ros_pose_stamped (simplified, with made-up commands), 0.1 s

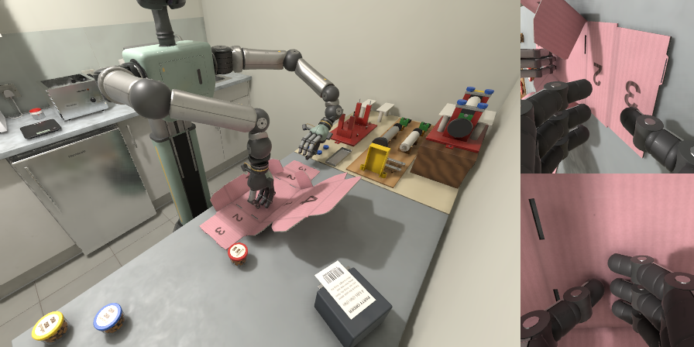R 572 -63 21, 0 -4 -100, 3 100 -4, 4, tips 0 -12 145, 23 10 147, 0 10 147, -23 10 147. L 553 266 63, -2 -82 -58, 0 58 -82, 24, tips 0 20 144, 23 -22 146, 0 -22 146, -23 -22 146. Base. Camera 1010 -503 613, -56 58 -59, 74 68 -4
right_pose: {position: {x: 0.5722, y: -0.0627, z: 0.0208}, orientation: {x: 0.013, y: 1.000, z: -0.022, w: 0.001}}
right_gripper: {position: 0.0042}
right_thumb: {thumb_x: 0.0000, thumb_y: -0.0118, thumb_z: 0.1451}
right_index: {index_x: 0.0230, index_y: 0.0100, index_z: 0.1465}
right_middle: {middle_x: 0.0000, middle_y: 0.0101, middle_z: 0.1465}
right_ring: {ring_x: -0.0230, ring_y: 0.0101, ring_z: 0.1465}
left_pose: {position: {x: 0.5531, y: 0.2658, z: 0.0635}, orientation: {x: -0.005, y: -0.888, z: 0.460, w: 0.007}}
left_gripper: {position: 0.0244}
left_thumb: {thumb_x: 0.0000, thumb_y: 0.0204, thumb_z: 0.1435}
left_index: {index_x: 0.0230, index_y: -0.0216, index_z: 0.1461}
left_middle: {middle_x: 0.0000, middle_y: -0.0217, middle_z: 0.1463}
left_ring: {ring_x: -0.0230, ring_y: -0.0225, ring_z: 0.1462}
base: {forward: 0.0000, left: 0.0000, turn_left: 0.000}

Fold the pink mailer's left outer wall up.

right_pose: {position: {x: 0.5708, y: -0.0628, z: 0.0073}, orientation: {x: 0.011, y: 1.000, z: -0.026, w: -0.001}}
right_gripper: {position: 0.0145}
right_thumb: {thumb_x: 0.0000, thumb_y: -0.0117, thumb_z: 0.1452}
right_index: {index_x: 0.0230, index_y: 0.0230, index_z: 0.1513}
right_middle: {middle_x: 0.0000, middle_y: 0.0209, middle_z: 0.1504}
right_ring: {ring_x: -0.0230, ring_y: 0.0184, ring_z: 0.1497}
left_pose: {position: {x: 0.5574, y: 0.2739, z: 0.0534}, orientation: {x: -0.005, y: -0.888, z: 0.459, w: 0.007}}
left_gripper: {position: 0.0258}
left_thumb: {thumb_x: 0.0000, thumb_y: 0.0244, thumb_z: 0.1445}
left_index: {index_x: 0.0230, index_y: -0.0226, index_z: 0.1461}
left_middle: {middle_x: 0.0000, middle_y: -0.0227, middle_z: 0.1463}
left_ring: {ring_x: -0.0230, ring_y: -0.0235, ring_z: 0.1462}
base: {forward: 0.0000, left: 0.0000, turn_left: -0.001}
